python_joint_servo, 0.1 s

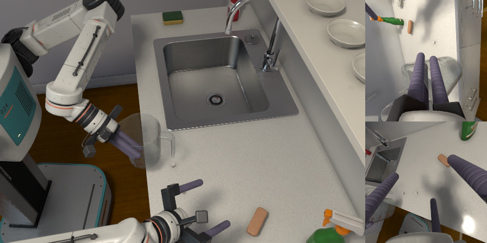R joints 147 59 32 88 -15 -48 129, 743 -349 1107, 61 56 -57, 77 -59 24, 116. L joints 117 9 90 109 37 95 -7, 554 -183 1090, 73 -25 -64, -68 -21 -70, 15. Torso joints 640. Camera 709 -664 1861, -3 61 -79, 100 5 0
right.servo_j([2.566, 1.024, 0.565, 1.530, -0.259, -0.830, 2.247])
right.gripper.move(0.116)
left.servo_j([2.036, 0.164, 1.565, 1.903, 0.648, 1.655, -0.121])
left.gripper.move(0.015)
torso.move(0.640)

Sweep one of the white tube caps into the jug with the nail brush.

right.servo_j([2.545, 0.873, 0.512, 1.475, -0.334, -0.768, 2.302])
left.servo_j([2.024, 0.160, 1.621, 2.002, 0.656, 1.639, -0.132])
left.gripper.move(0.001)
torso.move(0.639)
